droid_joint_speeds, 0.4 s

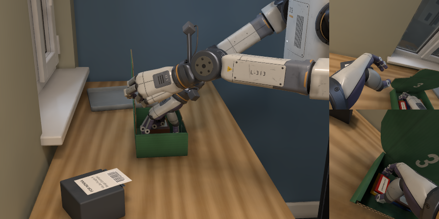R joints 53 9 -75 91 19 -86 72, 549 61 35, 0 0 -100, 100 2 0, 69, tips 15 5 125, 24 88 126, 6 89 126, -10 40 60, -22 40 54. L joints 65 72 -68 108 74 -27 76, 607 245 252, 23 -79 -57, -96 -29 0, 34, tips 15 -22 124, 24 -71 126, 6 -71 125, -10 -40 66, -22 -39 59. Torso joints 741. Base. Camera 620 1270 579, -6 -94 -35, -100 7 0

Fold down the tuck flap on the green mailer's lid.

[0.02, 0.00, 0.02, 0.03, 0.02, -0.03, -0.01, 0.29, 0.000, 0.004, 0.000, 0.000, 0.000, 0.000, 0.000, 0.000, 0.000, 0.001, -0.001, 0.002, 0.003, -0.004, 0.012, 0.00, 0.00, 0.00, 0.00, 0.00, 0.00, 0.00, 0.65, 0.000, 0.000, 0.000, 0.000, 0.000, 0.000, 0.000, 0.000, 0.000, 0.000, 0.000, 0.000, 0.000, 0.000, 0.000, 0.000, 0.000, 0.000, 0.000]
